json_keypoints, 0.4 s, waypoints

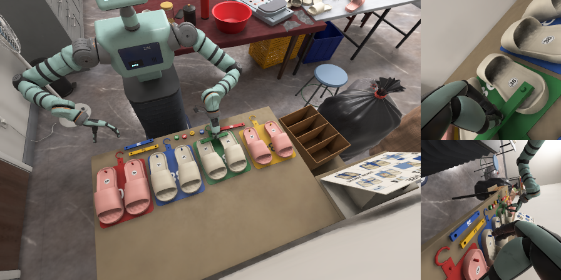R 396 -261 926, 54 1 -84, -1 100 0, 81, tips 12 -13 102, 18 92 103, 4 92 104. L 500 233 848, 0 -1 -100, -100 1 0, 0, tips 12 -35 104, 17 -41 105, 3 -40 105. Base. Camera 993 46 1715, -48 16 -86, 32 95 0
{"right": {"points": [331.2, -262.2, 1026.5, 397.1, -311.3, 925.7, 395.8, -210.7, 926.1], "thumb": [12.3, -13.4, 102.2], "index": [18.3, 92.1, 102.7], "middle": [3.7, 92.0, 104.3]}, "left": {"points": [500.3, 234.4, 967.8, 490.3, 233.5, 847.8, 510.3, 233.3, 847.8], "thumb": [11.6, -34.6, 104.0], "index": [17.4, -40.6, 105.0], "middle": [3.5, -40.1, 104.6]}, "base": [0.0, 0.0, 0.000]}

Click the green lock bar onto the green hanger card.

{"right": {"points": [335.2, -260.3, 1026.3, 400.8, -309.6, 925.4, 399.5, -209.1, 925.5], "thumb": [12.4, -13.3, 102.3], "index": [18.3, 91.3, 103.2], "middle": [3.8, 92.3, 104.3]}, "left": {"points": [494.9, 257.2, 1007.8, 484.3, 256.0, 887.8, 505.4, 255.7, 887.8], "thumb": [12.7, -27.6, 103.8], "index": [18.2, -51.3, 106.2], "middle": [3.4, -53.1, 105.7]}, "base": [0.0, -0.1, 0.000]}
